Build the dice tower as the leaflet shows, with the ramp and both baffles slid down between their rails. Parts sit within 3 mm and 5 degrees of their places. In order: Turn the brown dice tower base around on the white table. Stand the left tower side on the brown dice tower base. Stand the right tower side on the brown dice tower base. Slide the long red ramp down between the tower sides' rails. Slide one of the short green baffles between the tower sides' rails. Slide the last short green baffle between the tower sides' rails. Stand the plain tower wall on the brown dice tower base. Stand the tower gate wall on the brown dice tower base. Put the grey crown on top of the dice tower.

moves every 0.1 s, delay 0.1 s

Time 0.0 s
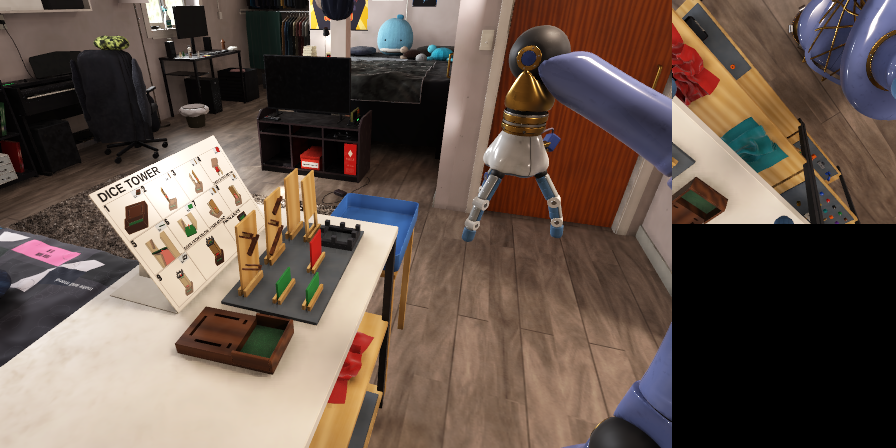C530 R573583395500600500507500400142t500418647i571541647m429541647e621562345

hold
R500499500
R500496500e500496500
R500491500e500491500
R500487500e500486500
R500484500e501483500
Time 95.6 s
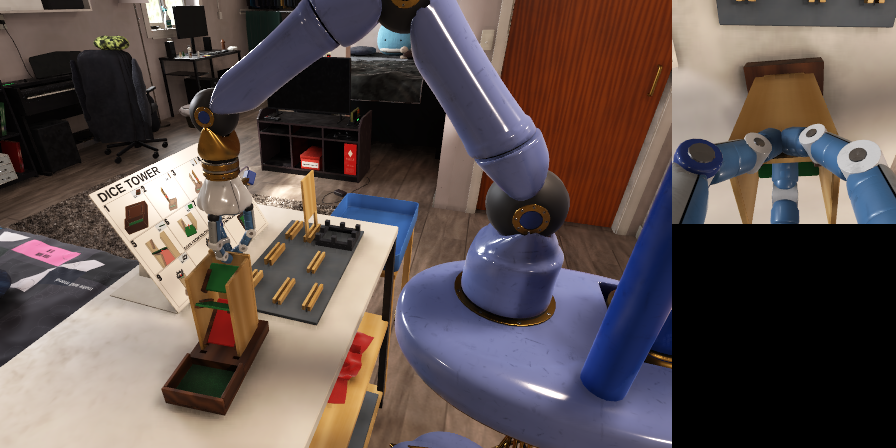C530 R455605403497600495568499427001t500492645i506501645m490507647e525502395

R501501500
hold
hold
R500500500
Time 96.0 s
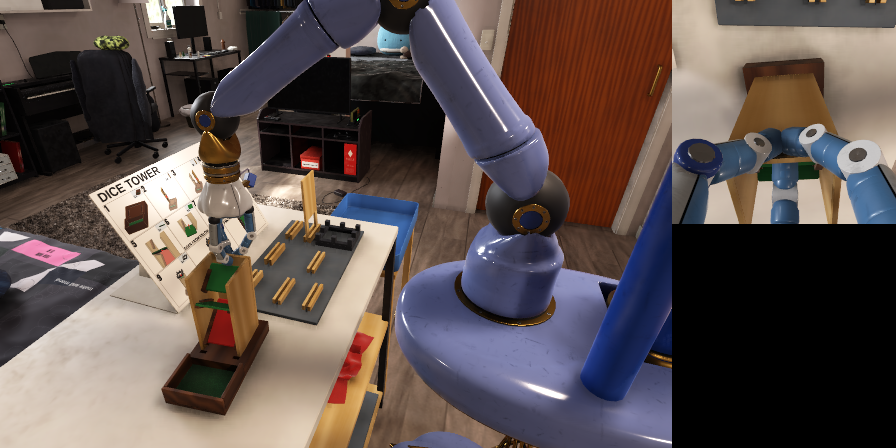C530 R455605403497600495568499427003t500491645i506501645m489507647e525502395

Rt500511493i484493489m518489488
Rt500504498i494497497m506496497
Rt500499500i501500500m499500500
Rt500499500i501501500m499501500
R500501500t500499500i502501500m499501500
Rt500498499i502501499m499501499
Rt500495500i506504500m496502499
Rt500493500i509507500m494503499
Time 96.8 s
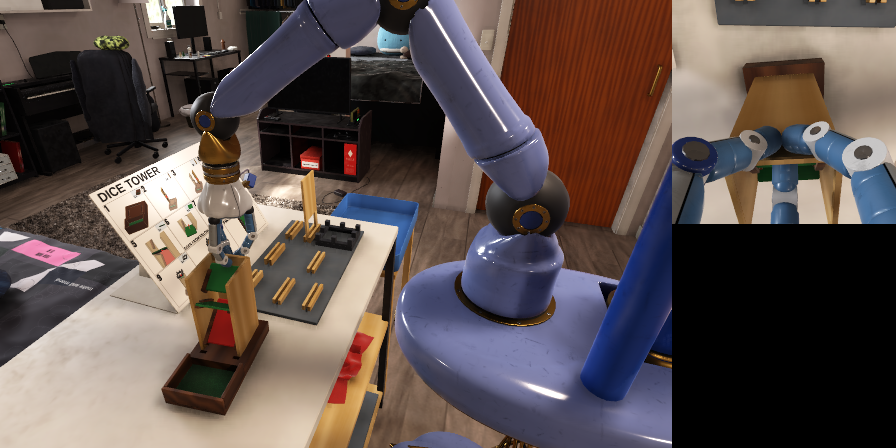C530 R455605403497600495568499427009t500488645i510503645m487509647e525502395

Rt500494501i507506501m496502500
Rt500496501i504504501m499500500
hold
hold
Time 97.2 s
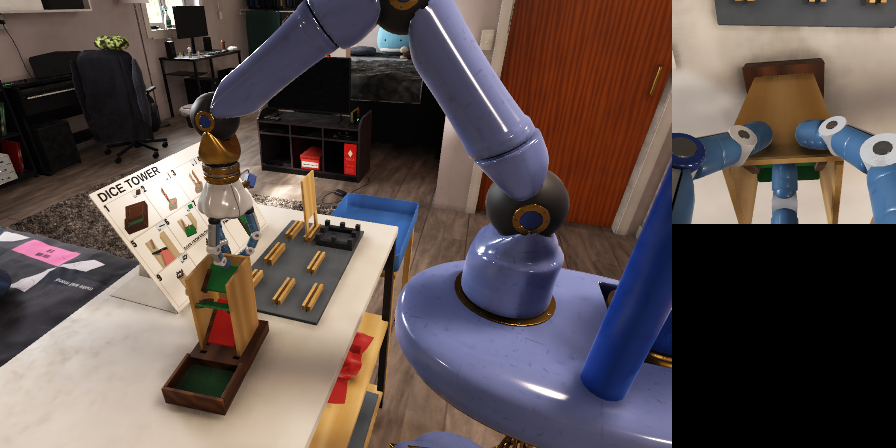C530 R455605403497600495568499427021t500482646i516509646m483510646e525502395

Rt500499500
hold
R500497500
R501492500
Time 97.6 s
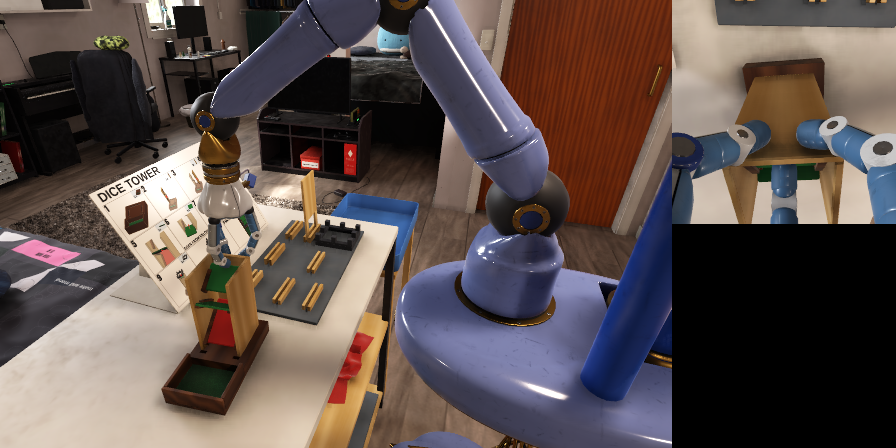C530 R455605403497600495568499427022t500481646i516509646m484510646e525502395

R501488501t500494500i506504500m495503500
R501485503500501500500t500492500m493504500
R503485509500503500500t500494500i506504500
R507488518500506500500
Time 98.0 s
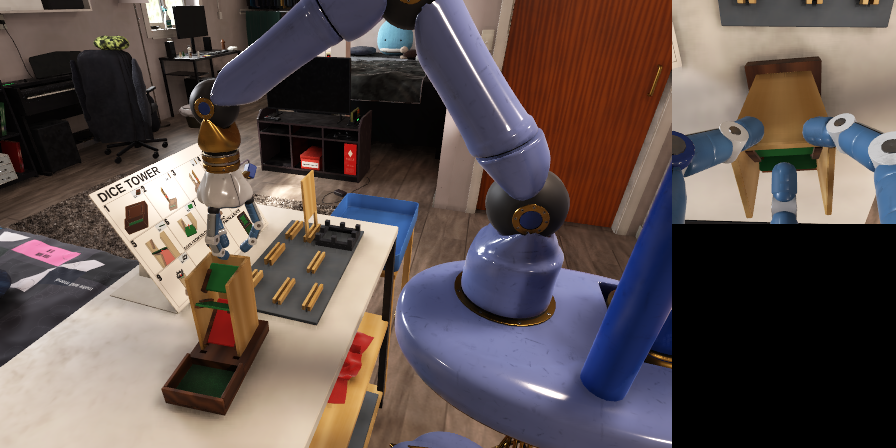C530 R455599405497600496566499425035t500474646i522512646m478513646e528500395

R511491529500511499500
R514491539500516498500
R517490545500521498500
R519491549500525498500
